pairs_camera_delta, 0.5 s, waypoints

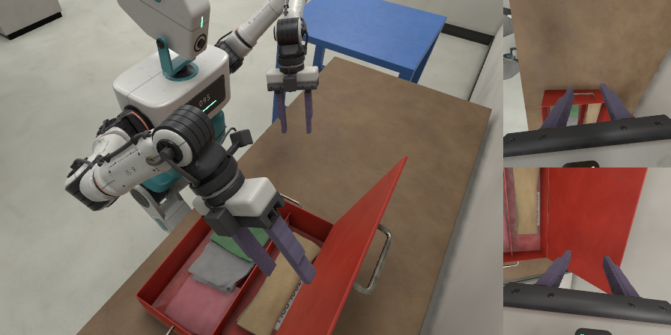R 53 156 526, 53 76 38, 67 -9 -74, 71. L 127 -112 967, 14 85 51, 95 4 -32, 59. Base. Camera 904, 1 -65 -76

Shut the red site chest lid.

R: position x=+25 y=+8 z=-39 rotation rx=-7.0 ry=+4.9 rz=+0.2 | L: position x=+20 y=-62 z=+56 rotation rx=+0.4 ry=-6.6 rz=-7.8 | base forward=+0 left=+0 turn_left=+0.0
